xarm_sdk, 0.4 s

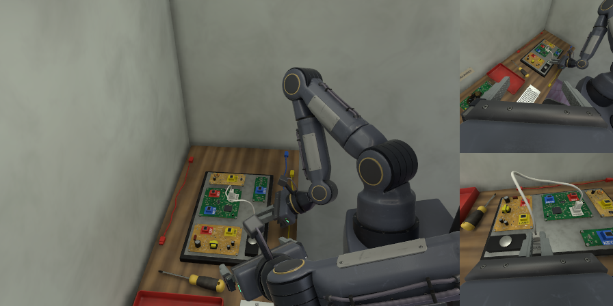R 359 -336 843, 80 -21 -56, -26 -97 0, 14. L 428 62 1167, 14 -78 -61, -96 -27 13, 110. Base. Camera 496 543 1778, -6 -79 -61, -99 12 -5
right.set_servo_cartesian([359.0, -335.8, 842.5, -179.8, -56.1, -15.1])
right.set_gripper_position(107)
left.set_servo_cartesian([428.3, 62.0, 1166.5, 168.3, -51.3, -65.2])
left.set_gripper_position(850)
base.move(0.0, 0.0, 0.0)

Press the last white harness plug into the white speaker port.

right.set_servo_cartesian([360.0, -335.5, 835.2, -179.6, -55.4, -15.2])
right.set_gripper_position(0)
left.set_servo_cartesian([428.9, 61.8, 1166.3, 168.3, -51.2, -65.2])
base.move(-0.1, -0.2, 0.0)
